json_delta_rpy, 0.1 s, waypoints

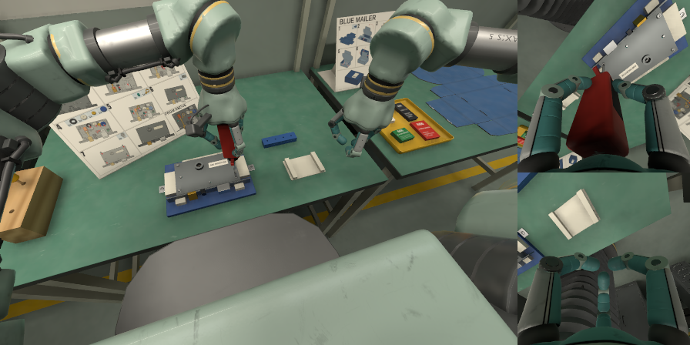R 347 -329 169, 0 0 -100, -86 -50 0, 15, tips 0 -15 132, 14 8 132, -13 8 133. L 427 -51 184, -2 0 -100, 22 98 0, 39, tips 0 22 145, 24 -14 146, -26 -18 146. Base. Camera 95 -24 536, 54 -17 -82, -29 -96 0

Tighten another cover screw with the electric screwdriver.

{"right": {"position": {"x": 0.0, "y": 0.2, "z": 0.0}, "rotation": {"roll": -0.1, "pitch": -0.1, "yaw": 0.0}, "grip": 0.11, "thumb": {"thumb_x": 0.0, "thumb_y": 0.1, "thumb_z": 0.0}, "index": {"index_x": 0.2, "index_y": 0.1, "index_z": 0.2}, "middle": {"middle_x": 0.2, "middle_y": -0.4, "middle_z": -0.1}}, "left": {"position": {"x": 0.1, "y": 0.2, "z": 5.8}, "rotation": {"roll": -0.2, "pitch": 0.1, "yaw": 0.6}, "grip": 0.17, "thumb": {"thumb_x": -0.5, "thumb_y": -15.4, "thumb_z": -6.8}, "index": {"index_x": -41.2, "index_y": 14.8, "index_z": -27.0}, "middle": {"middle_x": 43.2, "middle_y": 13.6, "middle_z": -27.0}}, "base": {"forward": 0.2, "left": -0.3, "turn_left": 0.0}}
